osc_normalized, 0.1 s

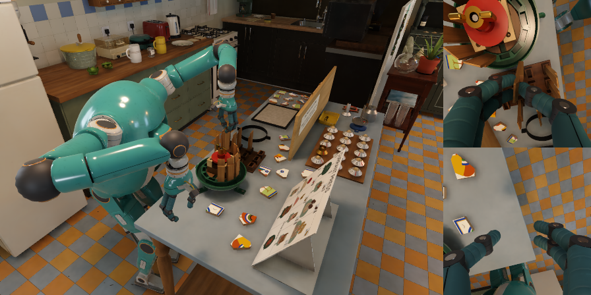R 375 -356 185, 0 0 -100, -52 -86 0, 45, tips 0 -32 145, 12 31 147, -12 31 147. L 409 101 213, 3 -3 -100, -82 58 -4, 0, tips 0 8 145, 12 -9 146, -12 -9 146. Base. Camera 622 -883 803, -19 80 -57, 97 24 1

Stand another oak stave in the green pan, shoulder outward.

[0.000, 0.000, 0.000, 0.000, 0.000, 0.000, 0.28, 0.000, 0.000, 0.000, 0.000, 0.000, 0.000, 0.000, 0.000, 0.000, -0.071, -0.090, -0.013, -0.001, -0.011, -0.076, 1.00, 0.000, 0.000, 0.000, 0.000, 0.000, 0.000, 0.000, 0.000, 0.000, 0.000, 0.000, 0.000]
